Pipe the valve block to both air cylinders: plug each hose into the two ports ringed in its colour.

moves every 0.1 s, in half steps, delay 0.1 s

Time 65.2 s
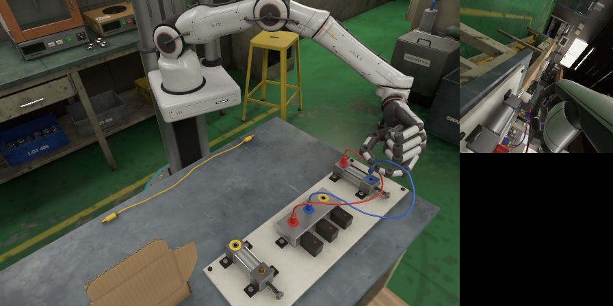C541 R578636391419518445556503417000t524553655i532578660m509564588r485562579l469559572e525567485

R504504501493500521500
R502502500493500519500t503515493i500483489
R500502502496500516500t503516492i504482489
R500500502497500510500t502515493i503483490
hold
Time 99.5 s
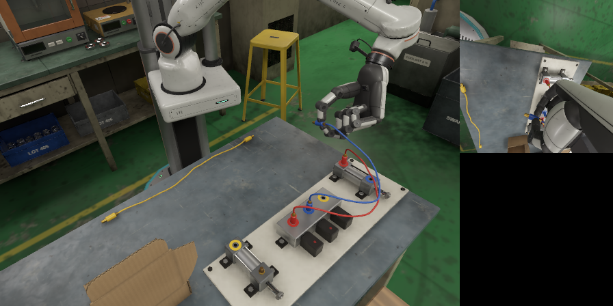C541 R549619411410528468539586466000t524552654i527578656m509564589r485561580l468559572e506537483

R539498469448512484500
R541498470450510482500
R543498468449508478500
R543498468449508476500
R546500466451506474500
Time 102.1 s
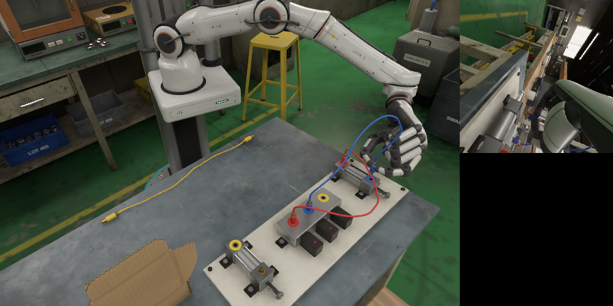C541 R578639391418532453549497413000t525552655i527578656m509565588r486562579l468560571e525570483

R500510502498500500500
R498508502
R498504502
R496502499
R494500497
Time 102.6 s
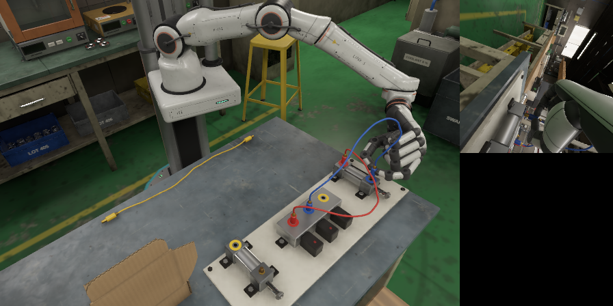C541 R578641391418531452549496413000t525552655i527578656m509565588r486562579l468560571e526573484

R493502495
R495502495t503517491i502486492m500499501r500499501l501499501
R498502500
R499504504t503518491i502485492
Rt503521489i502482490
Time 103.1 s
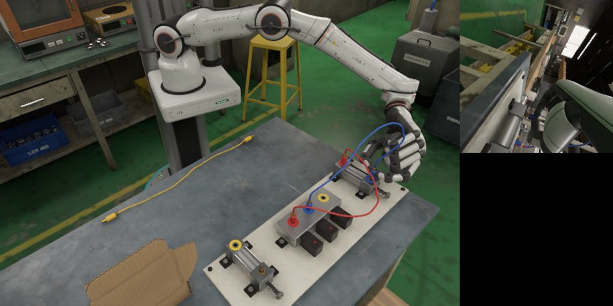C541 R578642390418531452549496413000t525552654i527578656m509564588r486561579l469559572e526573483

R497502504t504523487i503479488
Rt505526485i503477486
Rt505528483i503475484
Ri505475484
hold
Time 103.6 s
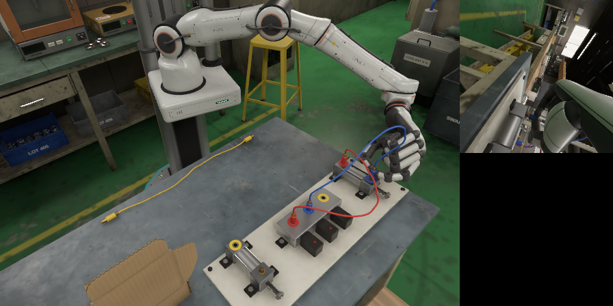C541 R578643390418531452549496413000t524552655i526578657m509564589r486561580l469559572e526574483

hold
R495506503496500497500
R495512503494500497500
R497516506492500497500
R497516506492500497500
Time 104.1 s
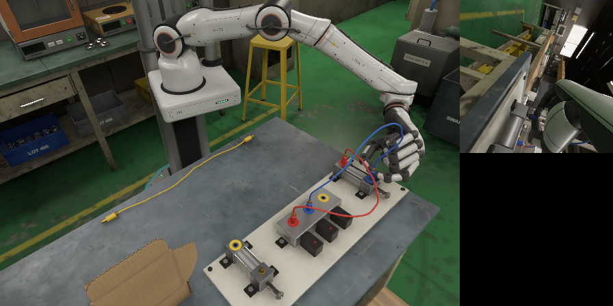C541 R578643390418531451549493413000t524552655i526578657m509564589r486561580l469559572e526574483

R495520505493500495500
R495524505494500497500
R495526503494500497500t506527484i506474482
R495526505494500497500
R495526505496500499500
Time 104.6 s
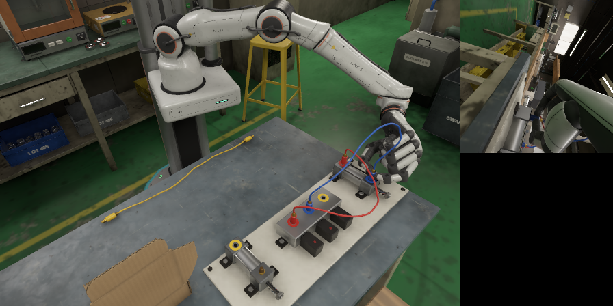C541 R578645391420532449549485414000t521553654i526579657m509564589r486561580l469559572e527576484

R493522503
hold
hold
R495516503503502505500t509523488i505477485r500500499
R496510501507502507500t508519490i504480488
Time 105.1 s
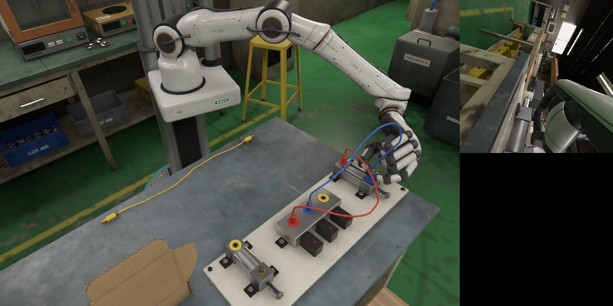C541 R578646391420532448549483414000t519553654i526579657m509564589r486561580l469559572e527576484

R496506501507500507500t508516492i504483490
R496502501507500505500t507515493i503484491
R496496501507500505500t506513494i503486492
R496494501505500505500
R496494501504500503500t504512494i502487493
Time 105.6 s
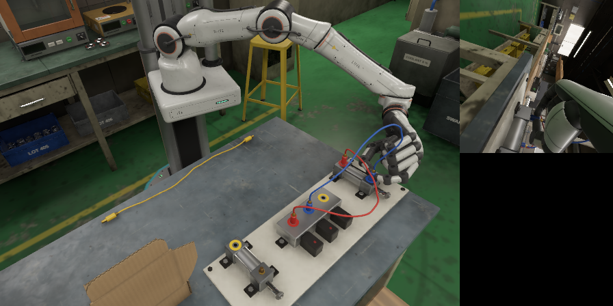C541 R578646391419531451549491413000t521552654i526579657m509564589r486561579l469559572e526576484

Ri502488493
Rt503511494
hold
Ri502489494
hold
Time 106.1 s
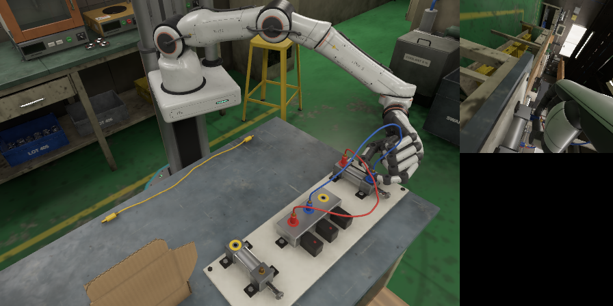C541 R578645391418531451549492413000t522552654i526578657m509564589r486561579l469559572e526575483

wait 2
Rt502511495
R498498502t501507497i501493497
R498500502t500501500i500499500
R500502502t500499500i500501500
R500502502t501499500i500501500
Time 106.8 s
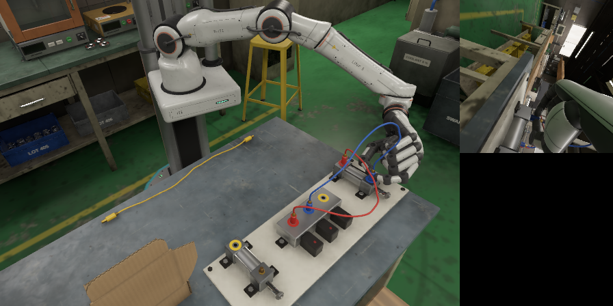C541 R578646391418531451549492413000t521551655i526579657m509564589r486561579l469559572e526575483

R500502502t501498499i500502499
R501500504t501498499i500502499
R509496507t501493500i499508500m500499505r500498503l501498503
R522488515i499509500m500499508r500499505l500498505
R535476523t501496500m500499508r500496507l501496506
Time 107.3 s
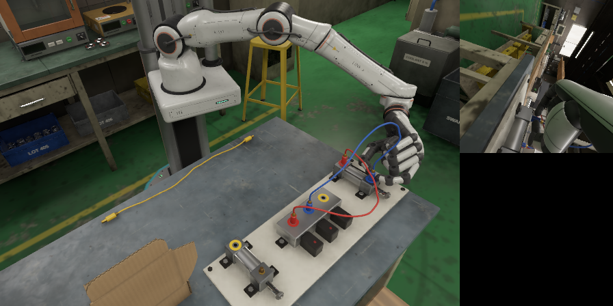C541 R580646391418531451549492413005t522547654i526584656m509563590r486560580l469558573e527578484

R546458529t501499500m500500509r500498508l501499507
R546434529499500494500t501500500m500500508r500500505
R532400529497502479500m500500503r500501505l501501504
R501392520498506473500m500500503r500500503
R452428507501512478500l500500502
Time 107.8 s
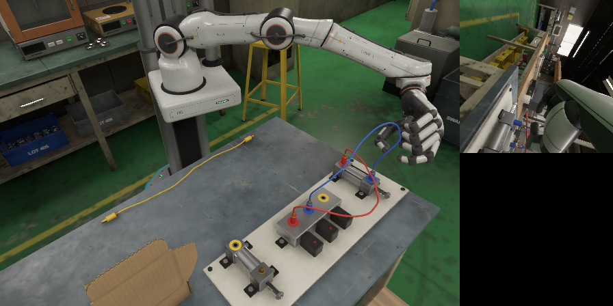C541 R591632398420536451548488413012t524543654i525590656m509562603r486558590l470556582e529579488

R414470495504516486500r500499502l500499502
R391488486504522488500
R375496483503528482500
R368504480500534474500
R362504479497540469500
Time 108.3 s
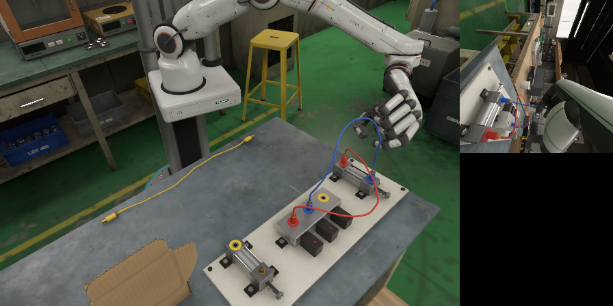C541 R569623398421551465530483406012t524543654i525591656m509562605r486557594l469555585e518550486

R362502479495544467500i500499500
R361502481491546464500
R365502482487548466500
R369504482485550467500
R373504483483552467500
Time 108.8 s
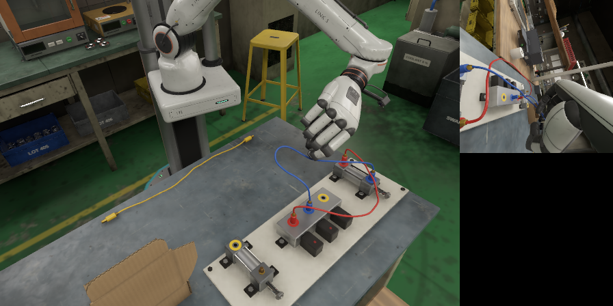C541 R533625394434574490484473405011t524543654i525590656m509562605r486557594l470555585e500532481

R377504483482554469500i499500500
R383504486480554473500
R385504487480554475500
R387504487477554476500
R387504487477554478500
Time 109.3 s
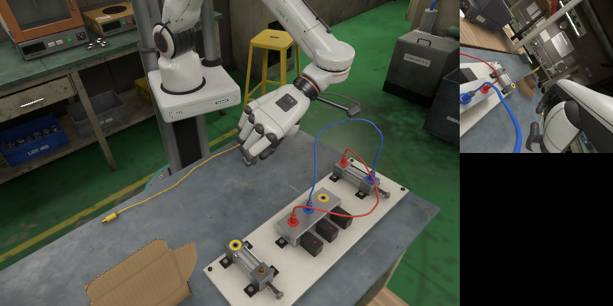C541 R502628391457590502434470431012t524543654i525590656m509562605r486557594l470555585e485523477

R390504489477554480500
R390504491476556482500
R392506492476556484500
R394506492476556486500
R394506492475556488500
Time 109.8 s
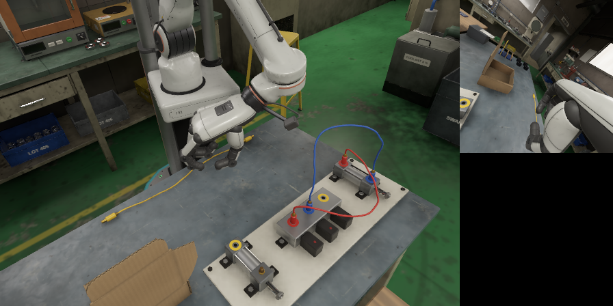C541 R473630388476597498405476481011t524543654i525590656m509562605r486557594l470555585e472518473

R394506492475556490500
R392506492477556492500
R392506492477556494500
R392508492477558494500
R388510491476558496500
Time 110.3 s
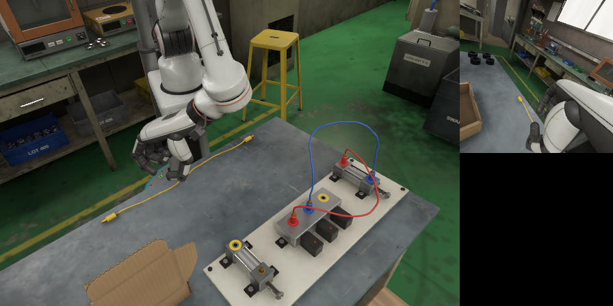C541 R445632385482597485408488537011t524543654i525590656m509562605r486557594l470555585e461518469

R386526491480556499500
R393552488484552500500
R417572487490536500500
R449580490496514501500
R478566497
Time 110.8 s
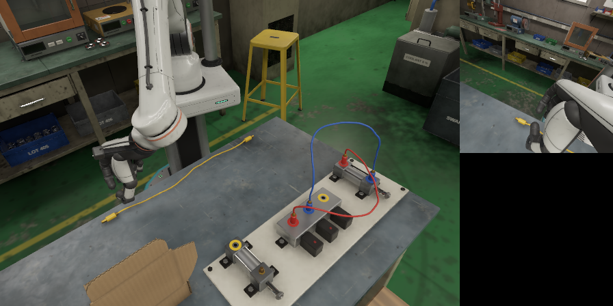C541 R416643381475595480436500577012t524543654i525590656m509562605r486557594l470555585e450525456

R494548499
R500526500500498500500
R500510500
R500500500
hold
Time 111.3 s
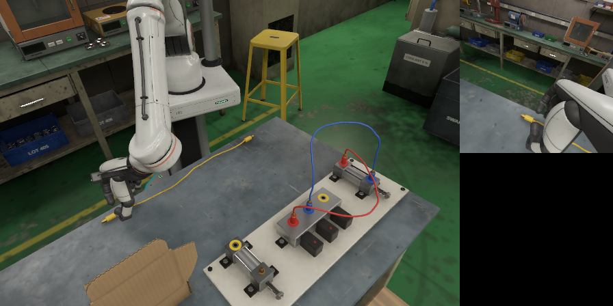C541 R413655380475595480437500578012t524543654i525590656m509562605r486557594l470555585e449531450

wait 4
R502498502
hold
hold
R498502502
R491512503500502500500
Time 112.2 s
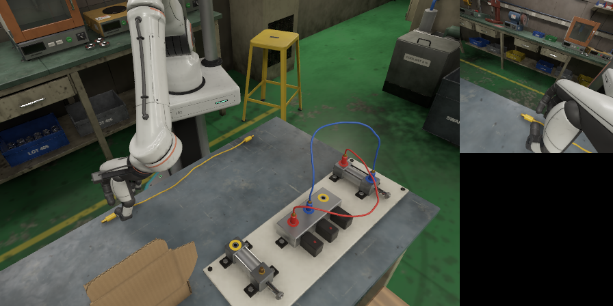C541 R413655380475595480437500577012t524543654i525590656m509562605r486557594l470555585e449531451

R485524506500504500500
R485528504
R491524503
R496516499498500500500
R496510499
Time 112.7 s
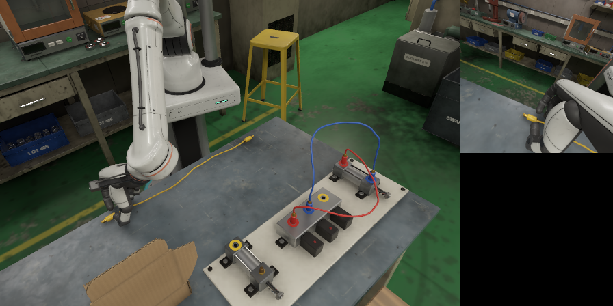C541 R410661380474595480438500579012t524543654i525590656m509562605r486557594l470555585e448534448

R498504502
R500500502
hold
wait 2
R498498500t501505500i501495500
R496498499
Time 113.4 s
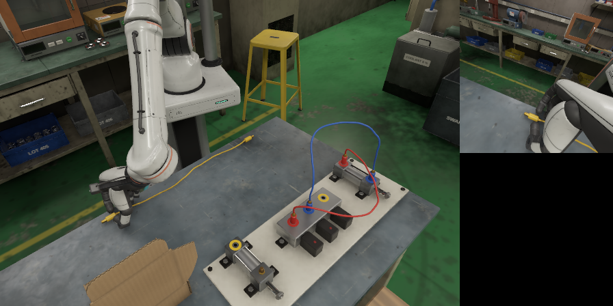C541 R410662380474594480438500579011t524543654i525590656m509562605r486557594l470555585e448534447

Rt500504500i500495500
Rt500502500i500495500
Rt500502500i501495500
Rt500503500i501495500
Rt500503500i501495500
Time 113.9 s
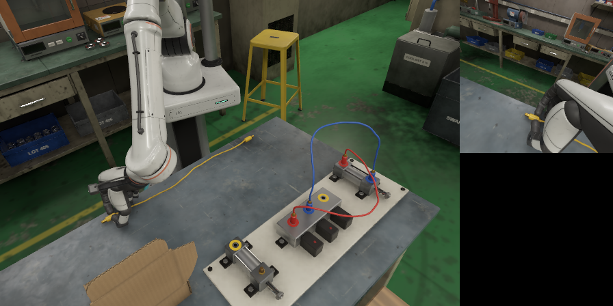C541 R409662380474594480438500579001t525549654i526581657m509562605r486557594l470555585e448535447

Rt500500499i500499499
Rt500504498i500496497m500500498r500500497l501501497
Rt501508496i501493495m500500495r500500496l501501496
Rt501509496i501492496r500500496
Rt501509496i501492496m500500495r500500496l501501496
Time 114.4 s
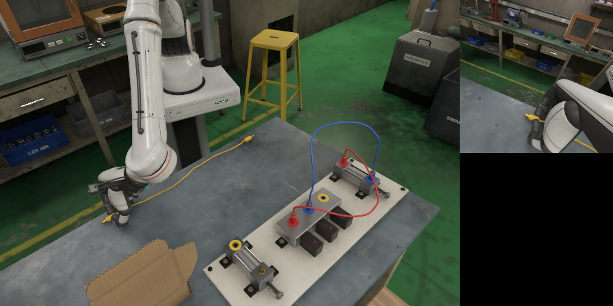C541 R409662380474594480438500579000t524551654i526579656m509562601r486557590l470556582e448535447

Rm500500496r500500496
Rm500500496r500500496l501501497
Rm500500496r500501496l500501497
Rm500500496r499501496l500501497
Rm500500496r499501496l500501497
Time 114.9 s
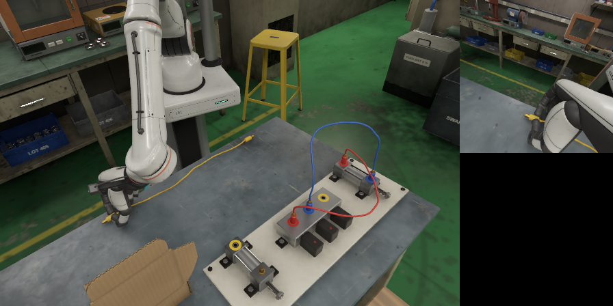C541 R409662380474594480438500579000t524551654i526579656m509562594r486558584l470558576e448535447

Rm500500496l500501497
R500496502t502512495i502489495m500501497r500502498l500501498
R500482500t503520490i504482490m500501500
R498464500t504527486i505476485m500501500r500502499
R496442501499496494500t504527485
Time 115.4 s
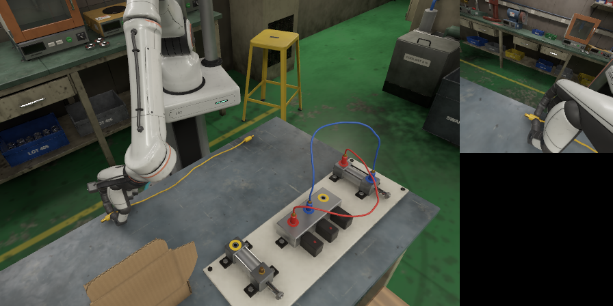C541 R409660379474594479438500579000t525552654i526578656m509563590r486560581l469559573e448534447

R495428503500488486500t504527485i506474484m500500499
R491422503500474474500m500500499r499501499
R489426504499462464500l500500499
R490430502496454461500
R494434499493448465500
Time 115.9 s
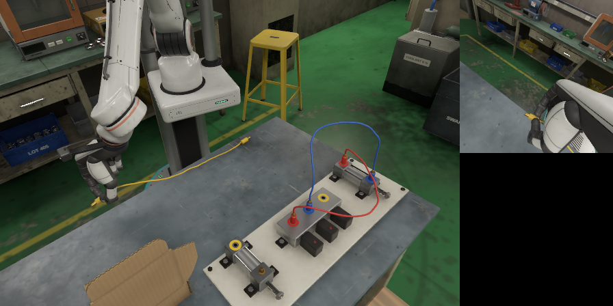C541 R409641379502597476424517562000t525552654i526578657m510564589r485561580l469559572e443520463

R502444498490446472500
R509448493487444478500
R518456491486444484500
R524462485485440490500
R533474485485440494500
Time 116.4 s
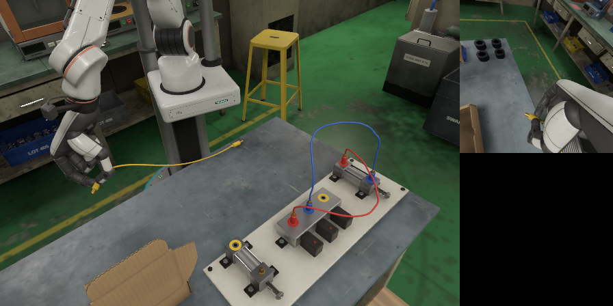C541 R413627377537590477410540514000t525552655i526578657m510564589r485561579l468559572e439510482

R537480483482440497500
R539488482482442501500
R539490482483442506500
R541494480482442509500
R543496482480442513500
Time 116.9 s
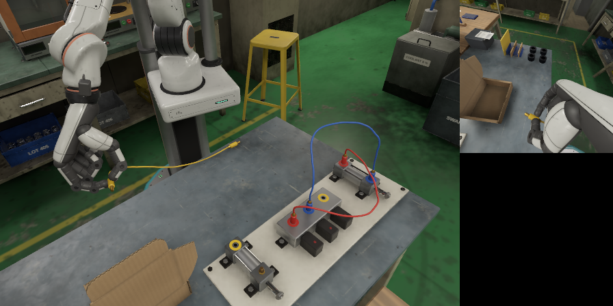C541 R424623372546588488418537457000t525552655i526578657m510564589r485561579l468559572e439508488

R545498483479444517500
R545498483479446521500
R547498483478448525500
R547498485478450527500
R549496485479452531500
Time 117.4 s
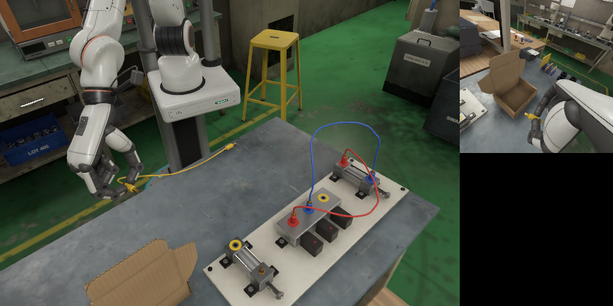C541 R435623367532594492448511415000t525552655i526578657m510564589r485561579l468559572e441507491

R548498487480454535500
R553498486478454535500
R552500488478456535500
R552500488478456537500
R554500488478454537500
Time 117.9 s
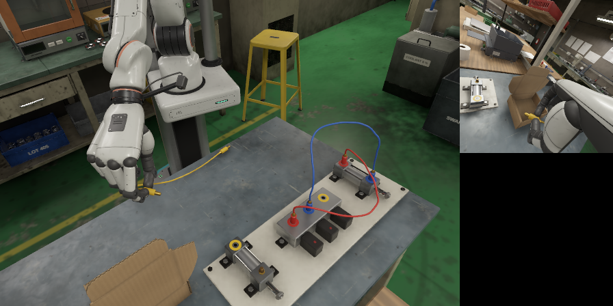C541 R446622362504598481491482402000t525552655i526578657m510564589r485561579l468559572e444507492

R557500486478454535500
R558504489479456533500
R558504489477456535500
R556506488476458537500
R559506487476460539500
